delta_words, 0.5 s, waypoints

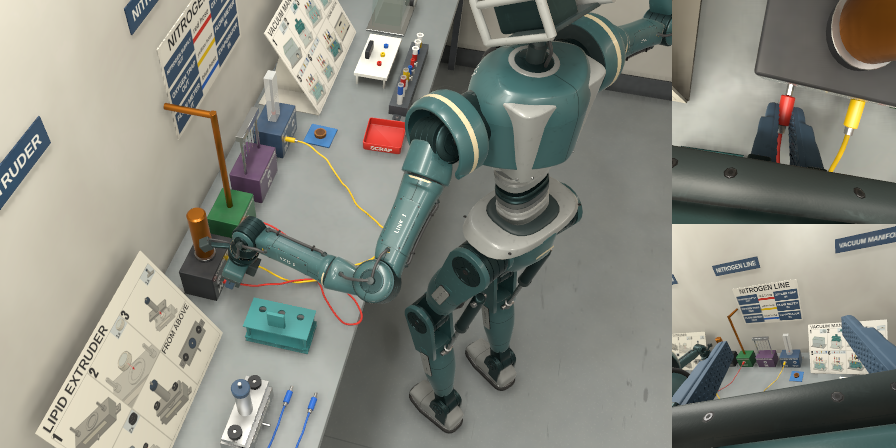R 508 839 1598, -100 7 4, 4 -3 100, 110. L -263 1438 1025, -31 95 9, 27 0 96, 12. Base. Camera 1497, -1 77 64, 100 1 0

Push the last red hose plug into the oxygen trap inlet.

R left 1 L left 21 up 1 away 7 tipaway 1 tipleft 2 close 12 B500500500
